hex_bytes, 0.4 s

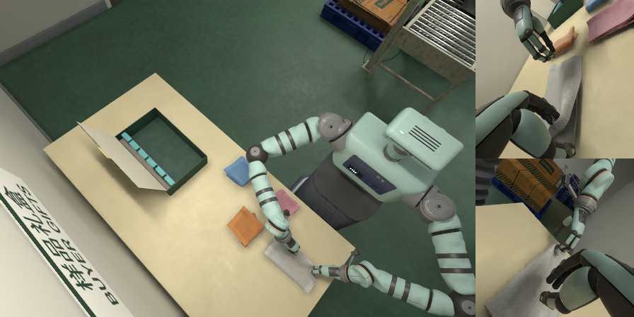R 301 1172 128, 0 100 0, 74 0 -67, 14, tips 13 27 104, 18 53 105, 4 54 105. L 444 1208 35, 0 100 0, 100 0 -4, 40, tips 13 -13 104, 18 -65 105, 3 -66 105. Base. Camera 1257, 7 91 41, 100 -7 0

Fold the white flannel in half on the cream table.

7E07E07F87EF7FB826E9280885A7EB8007C77EC7FA7E87FE86689C8887FE7F37528278008008007FB7F17FE7F7810807800800800
